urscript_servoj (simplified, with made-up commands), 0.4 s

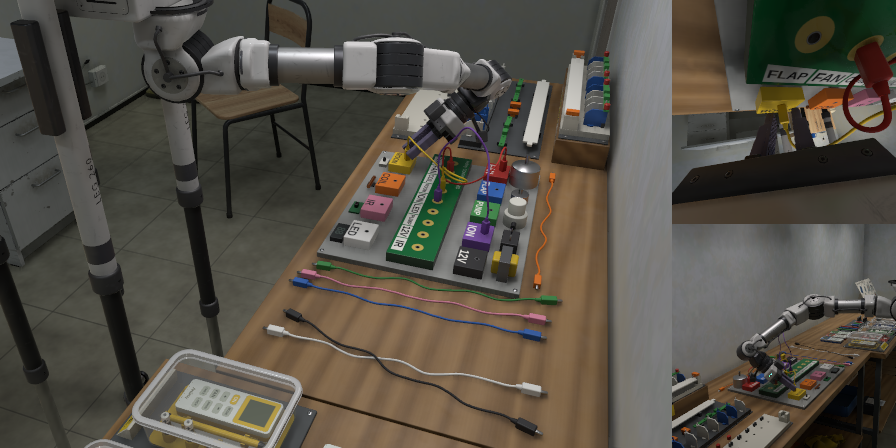R joints -10 92 -114 64 -45 106 43, 585 324 53, -66 -35 -66, 46 -89 1, 22. Torso joints 642. Base. Camera 799 -908 677, -25 80 -55, 95 30 0
servoj([-0.1688, 1.6114, -1.9913, 1.1215, -0.7790, 1.8561, 0.7425])
rq_move(204)
set_torso([0.642])
set_base([0.000, 0.000, 0.0000])

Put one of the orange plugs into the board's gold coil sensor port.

servoj([-0.2048, 1.6436, -1.9684, 1.0215, -0.7615, 1.9382, 0.7202])
